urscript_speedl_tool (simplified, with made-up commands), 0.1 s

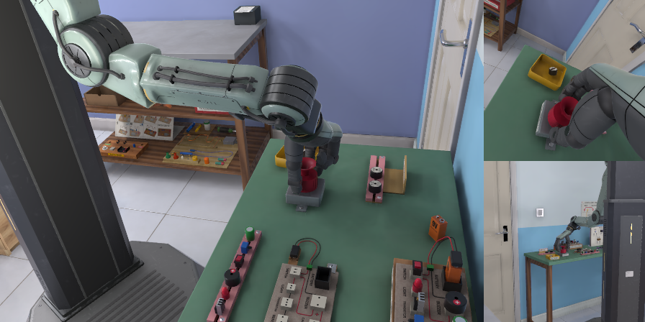R 76 480 686, -7 100 5, 54 0 84, 51, tips 20 21 149, 30 91 150, 8 91 150, -13 48 80. Base. Camera 529, -5 53 84, 100 10 0

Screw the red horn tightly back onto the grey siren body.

speedl(in_tool([0.000, 0.000, 0.000, 0.12, 0.01, -1.40]), a=5)
rq_move(142)
set_thumb([0.000, 0.000, 0.000])
set_index([0.000, 0.000, 0.000])
set_middle([0.000, 0.000, 0.000])
set_ring([0.000, 0.000, 0.000])
set_base([0.000, 0.000, 0.00])
